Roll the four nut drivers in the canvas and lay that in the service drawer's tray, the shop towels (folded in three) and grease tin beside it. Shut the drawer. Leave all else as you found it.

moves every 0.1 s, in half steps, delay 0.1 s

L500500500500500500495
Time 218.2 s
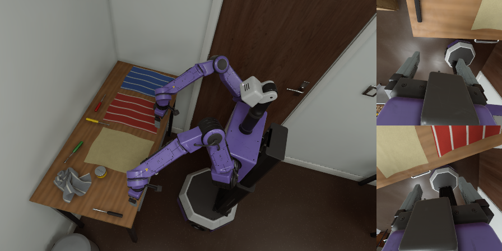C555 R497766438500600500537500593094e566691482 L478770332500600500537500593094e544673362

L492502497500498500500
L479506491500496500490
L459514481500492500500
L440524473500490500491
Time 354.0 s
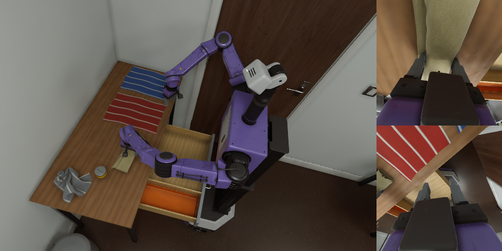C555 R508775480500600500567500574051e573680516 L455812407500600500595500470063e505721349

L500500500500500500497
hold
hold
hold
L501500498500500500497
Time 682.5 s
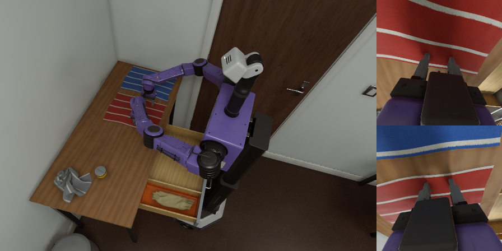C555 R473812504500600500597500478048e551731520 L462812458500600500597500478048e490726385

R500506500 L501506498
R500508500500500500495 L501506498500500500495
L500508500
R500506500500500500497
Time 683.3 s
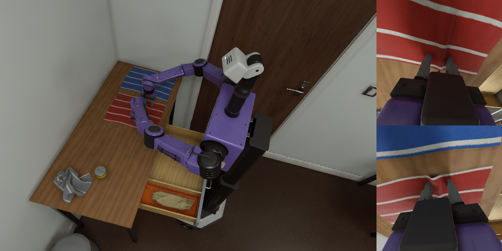C555 R473812504500600500597500478040e551732520 L462812458500600500597500478040e490726385

R500508500500500500496
R500506500500500500497 L500506500500500500497
hold
R497506500500500500496 L499506502500500500496
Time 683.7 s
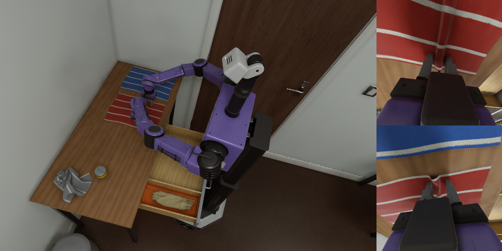C555 R473812504500600501597500478034e551732520 L462812458500600500597500478034e490726385

hold
L499508502
hold
R499508502497500500496 L499506502500500500496
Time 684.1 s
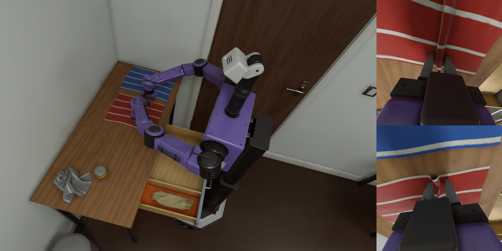C555 R473812504500600501597500477030e551732519 L462812458500600500597500478030e490726386

hold
R499508502500500500496 L499506502500500500496
R499506502500500500500
hold
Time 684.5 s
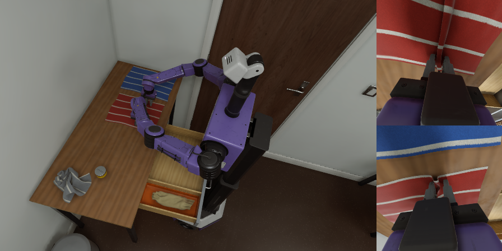C555 R473812504500600500597500477022e551732520 L462812458500600500597500478022e490726386

hold
R499508502
hold
hold
L499508502
R499506502
hold
L499506502
R499508502
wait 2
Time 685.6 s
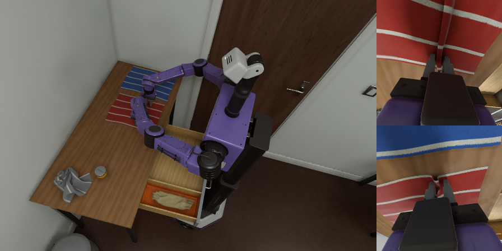C555 R473812504500600500597500477022e551732520 L462812458500600500597500478022e490726386

hold
R499506502
L499508502
hold
R499508502
L499506502
hold
hold
hold
R499506502
L499508502
hold
R499508502
L499506502
hold
hold
hold
R499506502
L499508502
hold
R499508502
L499506502
hold
hold
hold
R499506502
L499508502
hold
R499508502
L499506502
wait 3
R499506502
L499508502
hold
R499508502500500500496 L500506500501500498496
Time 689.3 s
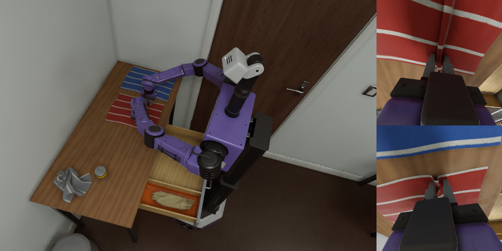C555 R473812504500600500597500477022e551732520 L462812458500600500597500478022e490726386

hold
hold
L497508500500500500500
R499506502
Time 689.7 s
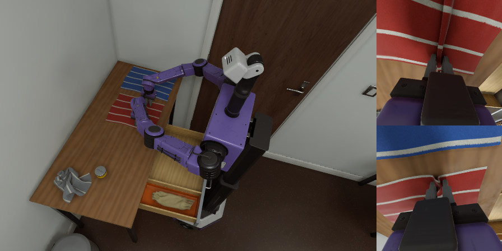C555 R473812504500600500597500477018e551732520 L462812458500600500597500478018e490726385

hold
L499506502
R499508502
hold
hold
hold
L497508500
R499506502
hold
hold
R499508502 L499506502
hold
hold
hold
hold
L497508500
R499506502
hold
R499508502 L499506502
hold
hold
hold
L497508500
R499506502
hold
R499508502 L499506502
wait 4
R499506502 L497508500
hold
hold
R499508502 L499506502
hold
hold
hold
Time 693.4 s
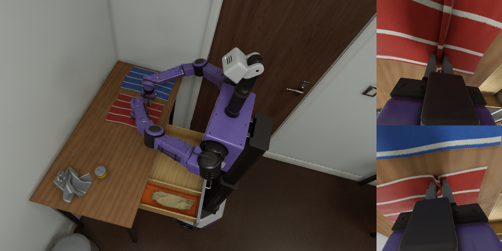C555 R473812504500600500597500477018e551732520 L462812458500600500597500478018e490726386

hold
L499508502
hold
R499506502
L497506500
R499508502
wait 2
R499508502500500500496 L499508502500500500496
hold
R499506502500500500497 L500506500
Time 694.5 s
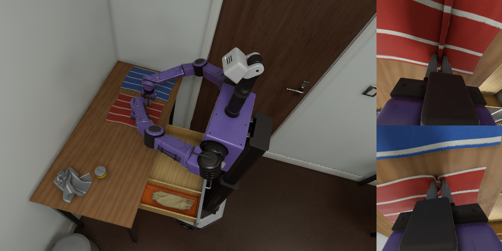C555 R473812504500600500597500477015e551732520 L462812458500600500597500478014e490726386

hold
R500508500
L500508500
hold
R499506502 L500506500
R499506502500500500503
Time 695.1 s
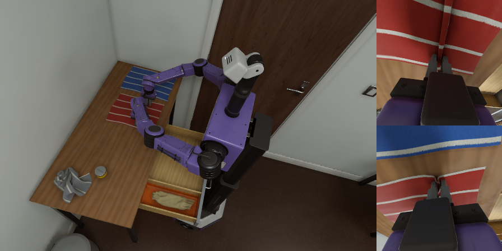C555 R473812504500600500597500477012e551732520 L462812458500600500597500477014e490726386

R499508502
hold
R500506500498500499497
hold
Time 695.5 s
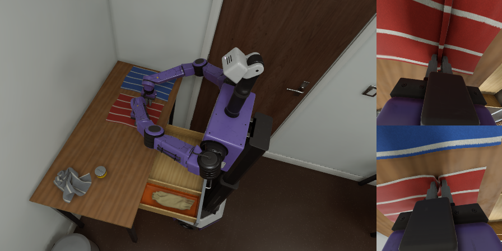C555 R473812504500600500597501477015e551732520 L462812458500600500597500477014e490726385

R500508500500500500496
hold
R500506500500500500503
hold
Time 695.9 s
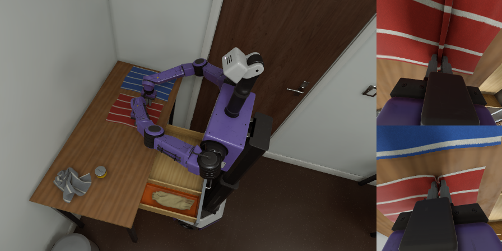C555 R473812504500600500597501477011e551732520 L462812458500600500597500477014e490726385

hold
R499508502
hold
hold
R500506500
hold
hold
R499508502
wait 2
R500506500
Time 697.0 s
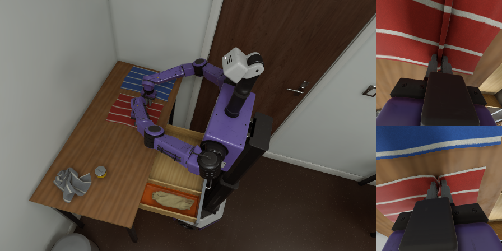C555 R473812504500600500597500477014e551731520 L462812458500600500597500477014e490726385

L499508502
hold
R499508502 L500506500
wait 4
R500506500
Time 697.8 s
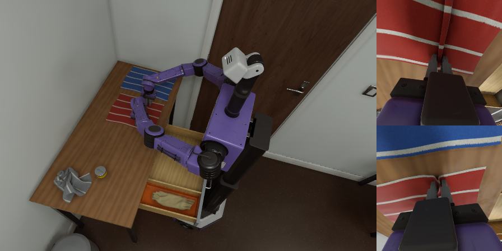C555 R473812504500600500597500477014e551731520 L462812458500600500597500477014e490726386

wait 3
R499508502
hold
hold
R500506500
hold
hold
R499508502
hold
hold
R500506500
hold
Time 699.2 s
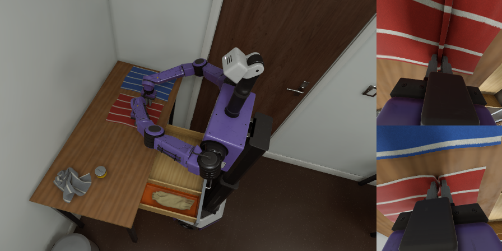C555 R473812504500600500597500477014e551731520 L462812458500600500597500477014e490726386

R499508502500498500493 L499508502500500500493
R499508502500498500493 L500508500500500500493
R499506502500500500494 L500506500500500500495
hold
R499508502500500500495
